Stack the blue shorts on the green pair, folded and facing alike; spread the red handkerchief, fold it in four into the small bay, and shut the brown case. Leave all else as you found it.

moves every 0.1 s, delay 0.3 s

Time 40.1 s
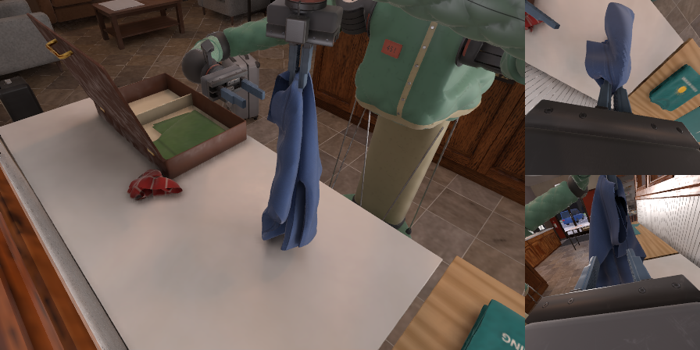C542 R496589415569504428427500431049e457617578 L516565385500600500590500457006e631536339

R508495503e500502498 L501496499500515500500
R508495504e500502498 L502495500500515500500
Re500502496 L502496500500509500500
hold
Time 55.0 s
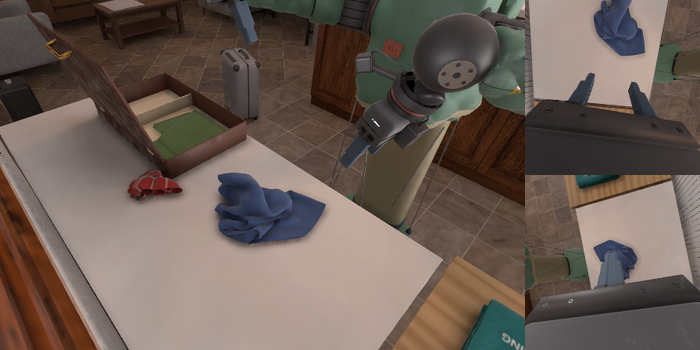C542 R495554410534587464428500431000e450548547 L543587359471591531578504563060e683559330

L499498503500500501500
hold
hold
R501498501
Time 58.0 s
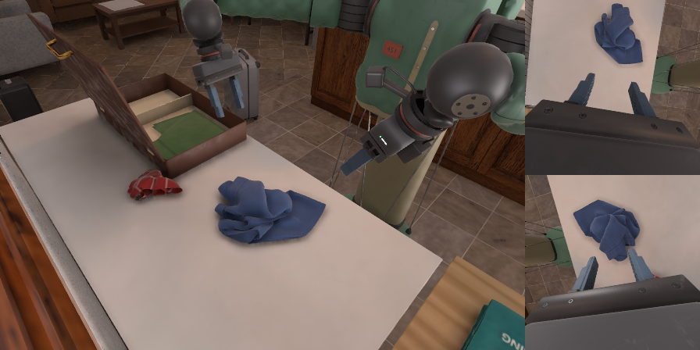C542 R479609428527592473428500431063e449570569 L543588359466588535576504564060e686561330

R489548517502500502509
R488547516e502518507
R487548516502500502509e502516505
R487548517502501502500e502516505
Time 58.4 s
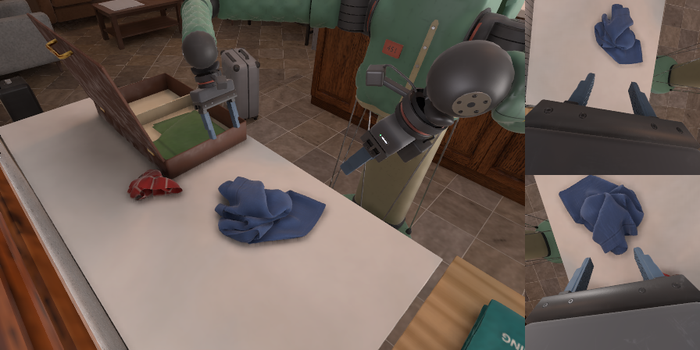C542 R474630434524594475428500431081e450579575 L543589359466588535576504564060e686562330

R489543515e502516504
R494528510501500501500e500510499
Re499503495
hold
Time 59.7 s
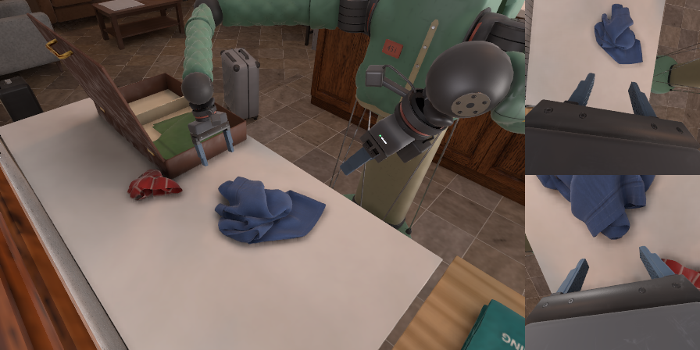C542 R467655443522595478427500431090e451585581 L543589359466588535576504564060e686562330

R509499502499513492490
R509500503499516490500
R508499503500515489489
R507500503500515489500
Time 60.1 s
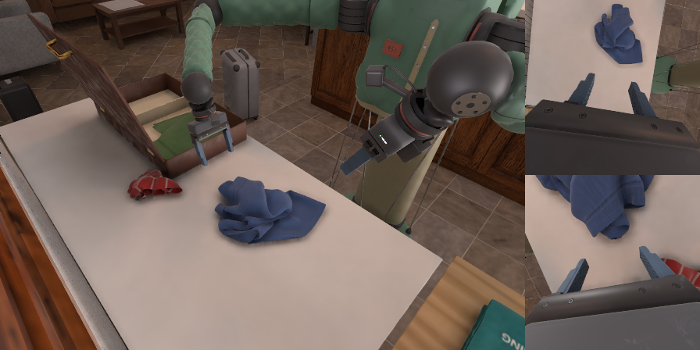C542 R468655443524594476423503436090e452586582 L543589359466588535576504564060e686562330

R507500503500515489495
R507501504501515488500
R507501503502515488496
R507502503502514488500
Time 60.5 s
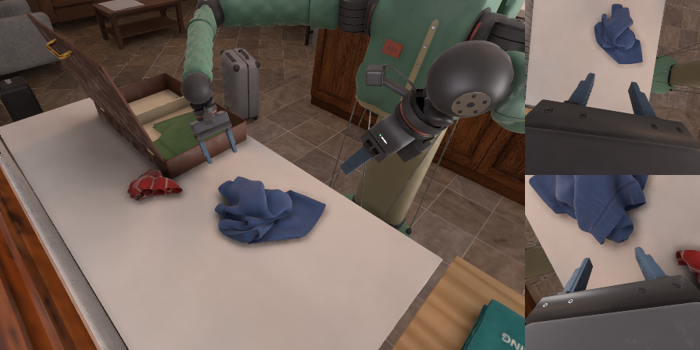C542 R471655444532590470412515454071e453588587 L543589360466588535576504564060e686562330

R507503502502513488496e501505502
R507503503503513487500e501505501
R506503502503514487497e500504498
R506505502504513488500e500506499
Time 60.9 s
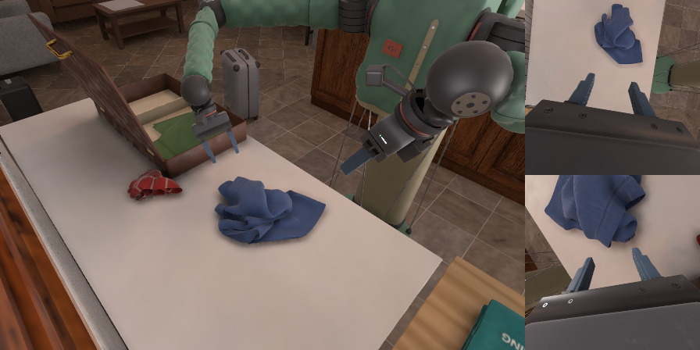C542 R474657445540585465409532474063e454590590 L543589360466588535576504564060e686562330

R506505501504512488500
R506505501504511488500
R506507501504511488497
R505506500505510489500
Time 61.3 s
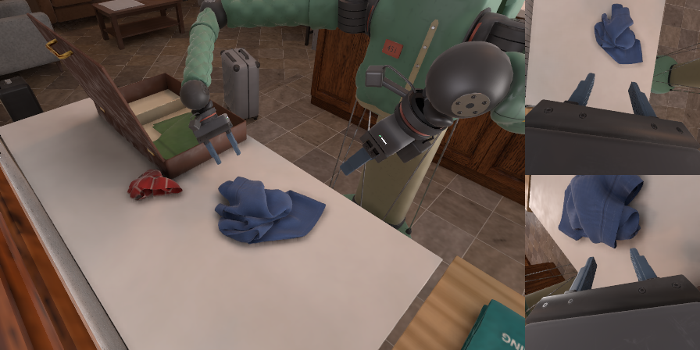C542 R476659446547579461413549493060e455591592 L543589360466588535576504564060e686562330

R505506500505509489500
R504507499505509490500
R504508499505509490500
R504511498506508490500
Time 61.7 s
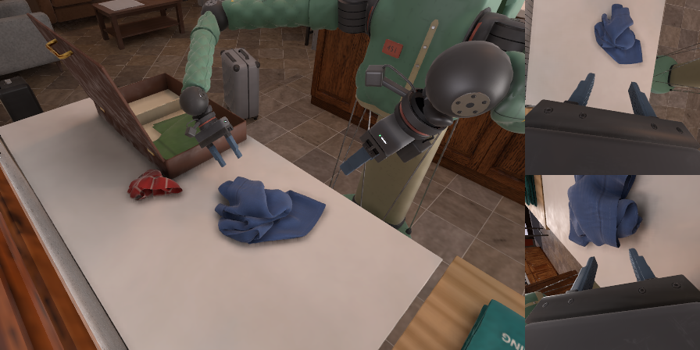C542 R478662446554573458423563509057e455594592 L543589360466588535576504564060e686562330

R505515497507508489500
R505517496507507490500
R506517495506506492500e497510483
R507514494504504494500e497509483
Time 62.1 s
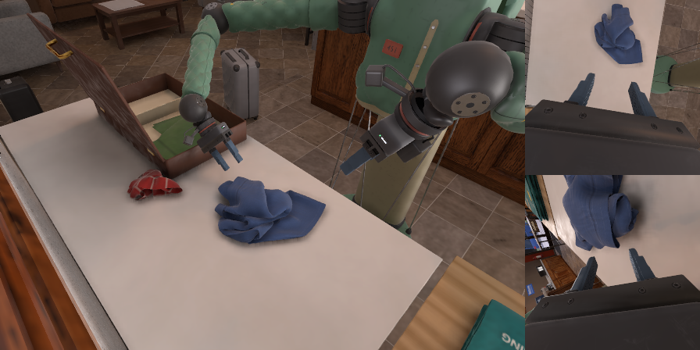C542 R479667445559568457435572524057e455597590 L543589360466588535576504564060e686562330

R507508493502503497500e497507484
R509503492501501499500
R511499490
R513498488
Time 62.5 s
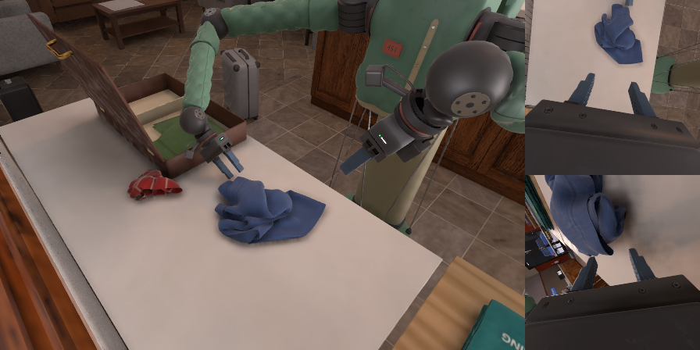C542 R481674442563565457446576535057e455600586 L543589360466588535576504564060e686562330

R514499487500500500500
R516499486
R516499486
R511499491
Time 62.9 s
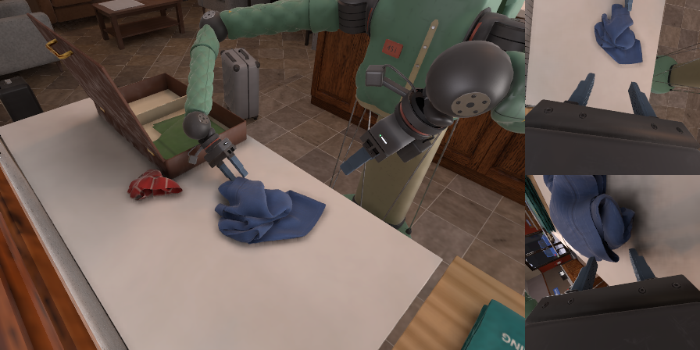C542 R485674438563564457446576535057e454601582 L543589360466588535576504564060e686562330

hold
hold
hold
hold
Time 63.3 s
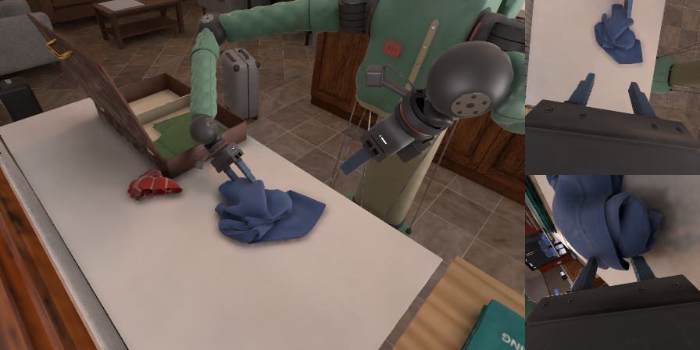C542 R490674433564564457446576536057e453602578 L543589359466588535576504564060e686562330

R502499500500500500490
R503500499500500500490
R503501499500500500490e498500490
R502501499500500500490e498500490
R502500499500500500490e499503492
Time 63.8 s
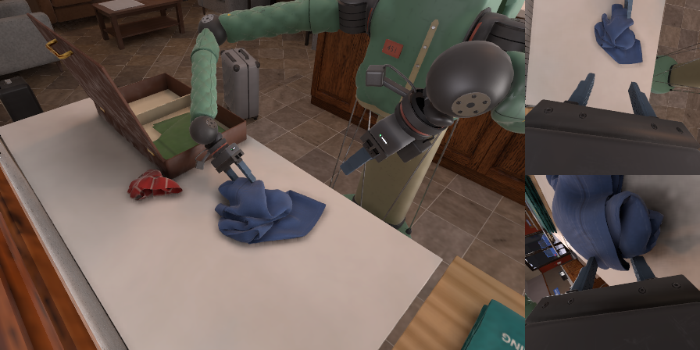C542 R491674433564564457446577535047e453603578 L543589359466588535576504564060e686562330

R503501500500500500490
R503500500500500500490
R502500499500500500490
R502500499500500500490
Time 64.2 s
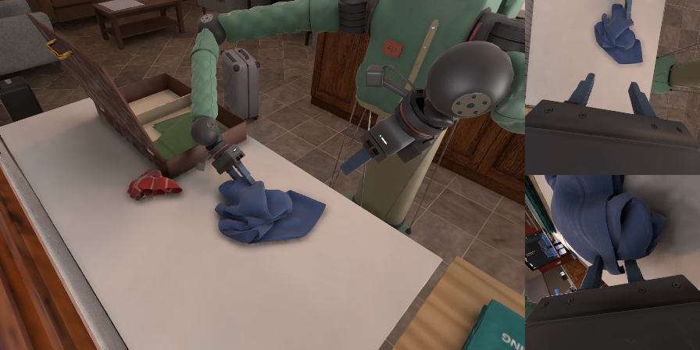C542 R491675432564564458446577536027e453602577 L543589359466588535576504564060e686562330

R501500500500500500491
R501499501500500501492
R501499501500500501495
R501499500500500500495
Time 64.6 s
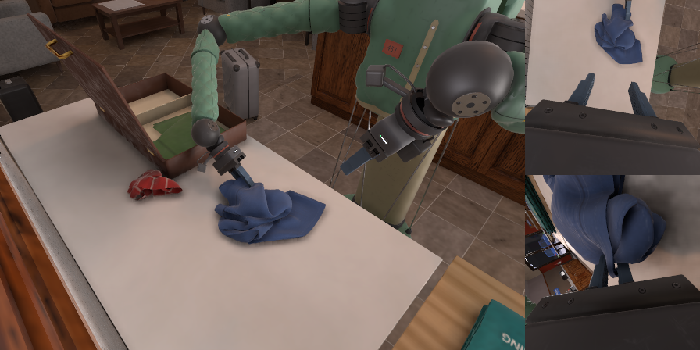C542 R492676432564564458447577536011e453603576 L543589359466588535576504564060e686562330

hold
hold
hold
hold
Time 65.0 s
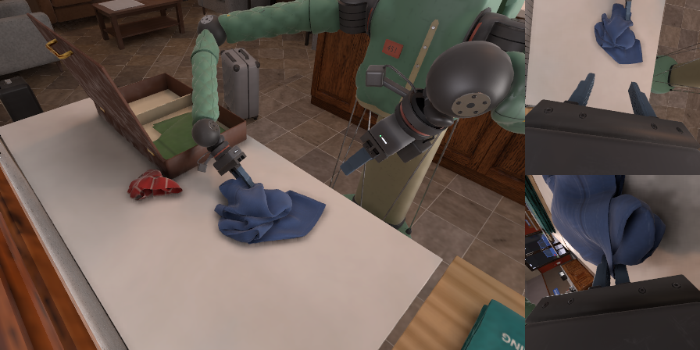C542 R492676432564564458446577536009e453603576 L543589359466588535576504564060e686562330

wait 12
R501490500500499504500
R501481499500497508500 L502499500
R501476498500496510500
R502476498500495509500
R502476497500495509500e495484488
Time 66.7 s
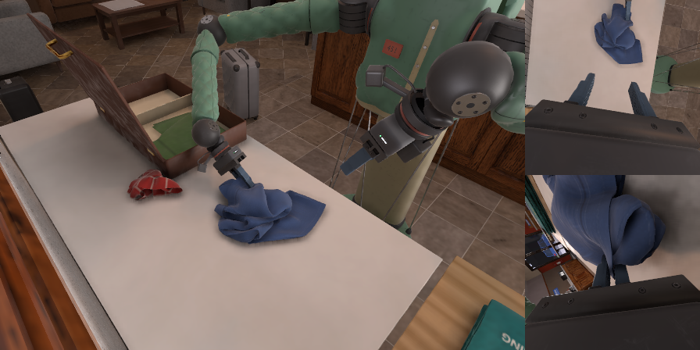C542 R492674432562566458443575535009e452600576 L543589359466588535576504564060e686562330

R502476497500495509500
R501474497500495509500
R501475498500495508500
R501474497499495509500
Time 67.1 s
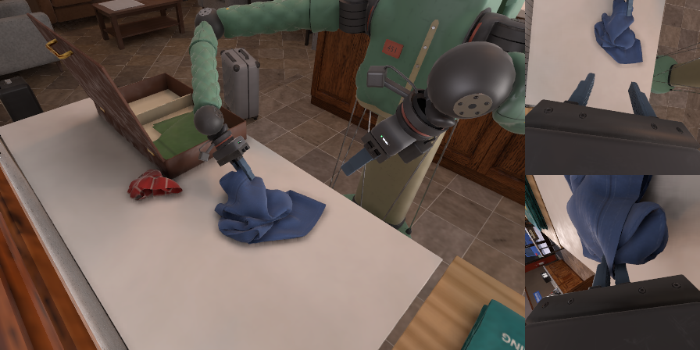C542 R493663430554575462430565530009e451592574 L543589359466588535576504564060e686562330

R502474497499494509500
R502472497500493508500e496484486
R502472497500493508500e497485485
R502472497499494508500e498486485
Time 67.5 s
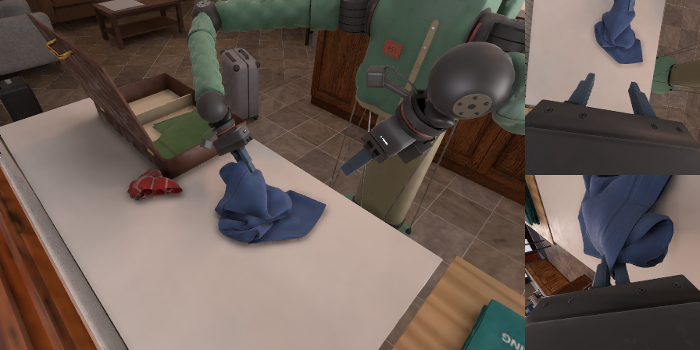C542 R493654429548581465422557525009e450587571 L543589359466588535576504564060e686562330

R502472496499494507500e497486487
R502472497499493507500 Le493505499
R502470496499492507500 L500500501
R501467495499492507500 L500498502501500501500
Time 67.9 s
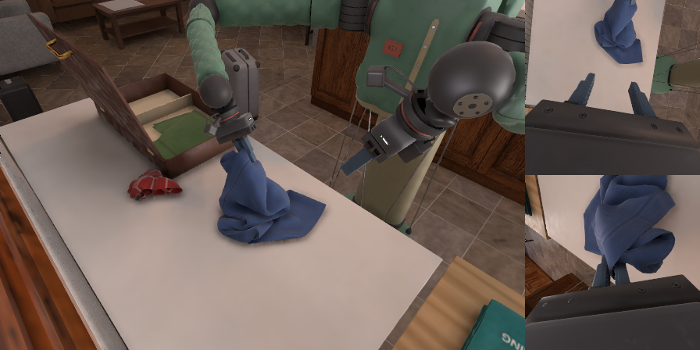C542 R493642427541586469413547515009e449579568 L543589359466588535576504564060e686562330

R502471496499492507500 L501504503
R502467494498491508500 L500504502501500501500
R502466494498490508500 L500505503502500502500
R502466494498490508500 L500507503502500502500
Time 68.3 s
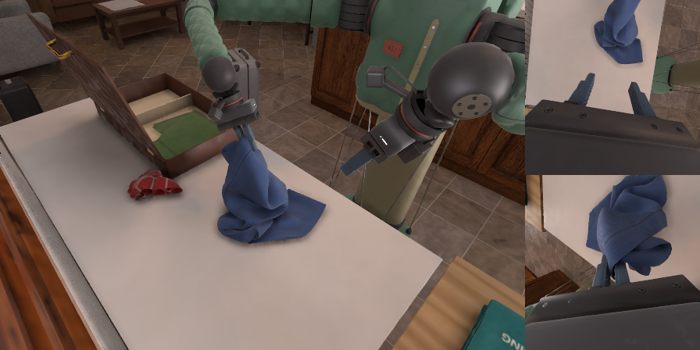C542 R494630425536589473408538505009e448573564 L543590359466587536576504564060e686563330

R503466493499490507500 L500507503502500502500
R503466493499490507500 L500507504502500503500
R502465494499489507500e500484482 L500509504503500503500
R502465494498489507500e501482483 L500509504503500503500
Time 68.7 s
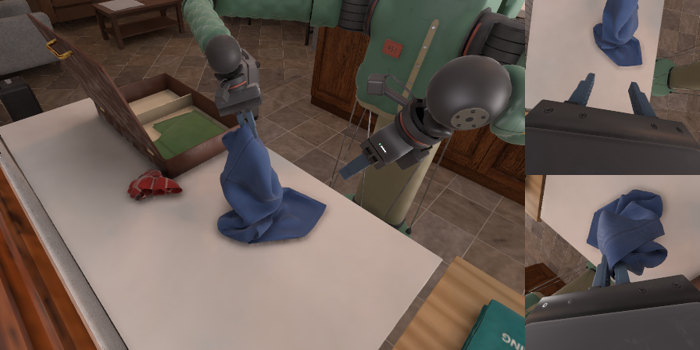C542 R495617422529592475404528490009e448566559 L543593360464585538576504564060e687565330

R502465494498490506500e501484484 L500509505503500503500
R503465495499490506500e501486483 L500510505503500503500
R503466495499490506500e502485481 L499510505503500503500
R502466495499490506500e502486483 L499510505503500503500
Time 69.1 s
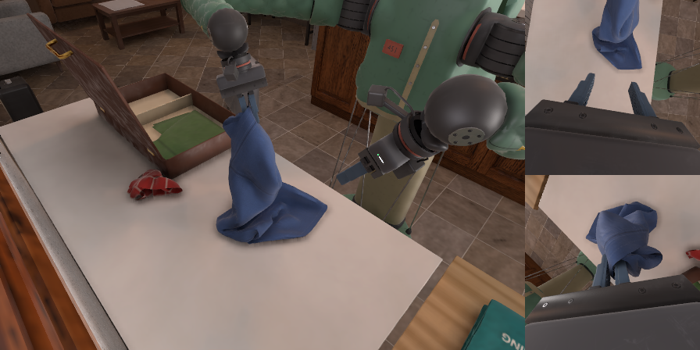C542 R495605419525594477405519477009e449558553 L542597361461582541576504565060e690569331

R502465496499491505500e503485482 L499510505503500503500
R502466497499491504500e503486484 L500509504503500503500
R502467498500492504500e503486485 L500509504504500503500
R502467499500492503500e503488485 L500509505504500503500
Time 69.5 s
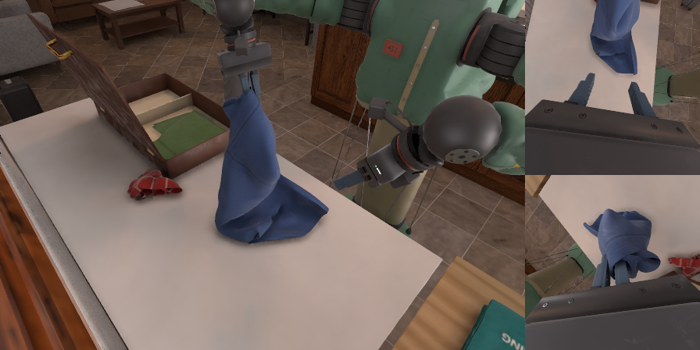C542 R496591416520596479408511463009e450551548 L542602363457579545576505565060e692572331

R502468499500493503500e503488487 L499507504503500503500
R501468500499493503500 L499507505503499503500
R502470500499493502500 L499507505503499502500
R502469500500493502500 L500507505503499502500
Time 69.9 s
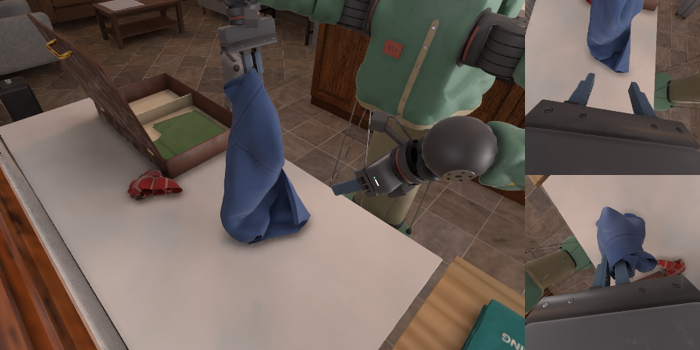C542 R497578415518597482412507452009e451545544 L542606364454574549576504565060e694576331

R502469500500494502500 L500507505503500503500
R502469500500494502500e504487488 L500507505504499503500
R502470501500494502500e504488489 L500507505505499503500
R501470501500495502500e504489489 L500506505505499502500
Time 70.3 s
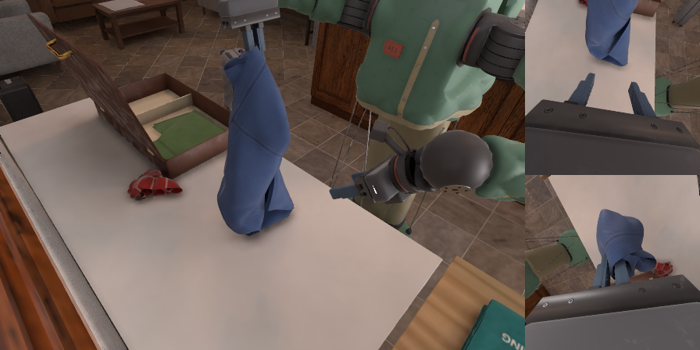C542 R498565414516597483418503443009e453540541 L541610365450570552575504566060e695579332

R501471501499495502500e504491489 L500506504504499502500
R501471501499495501500e504490489 L499506505504499502500
R501471501500495501500 L499507505505499503500
R501472501500496501500 L500507505505499503500
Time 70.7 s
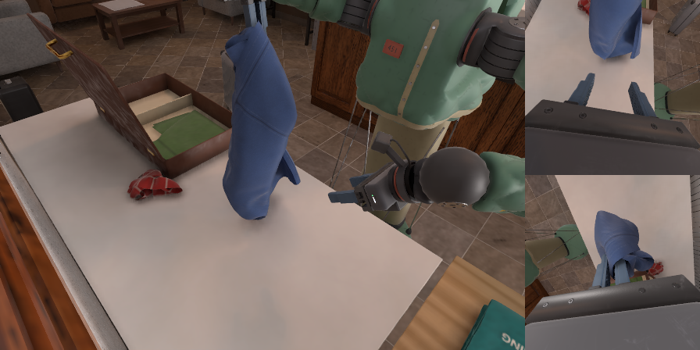C542 R498554414515598484422502438009e455534539 L541613366448565555574502567060e697582332

R501473501499496501500 L500507505505498502500
R500482502 L500503504
L500500503501500501500
hold
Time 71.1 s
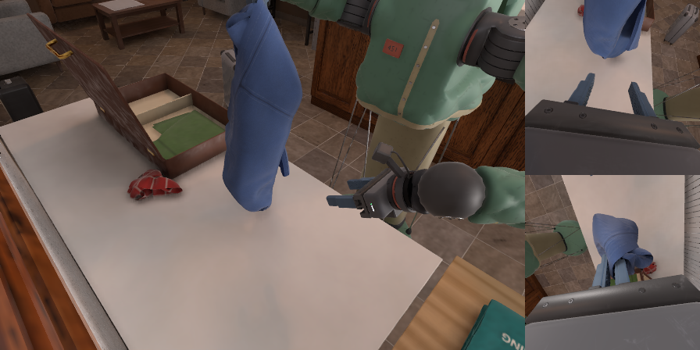C542 R499543413514598485426500432009e456529536 L541617368444559559573501569060e699585333

R500498502
hold
hold
L500498502
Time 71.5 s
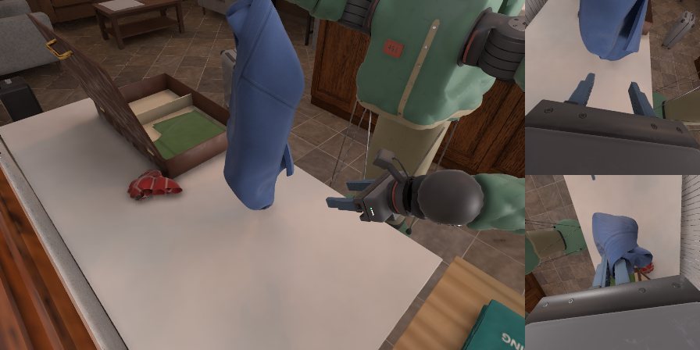C542 R498541413514598485427500431009e456529536 L541617368443557560572500569060e699586333

R501498503 L499498503
hold
hold
hold
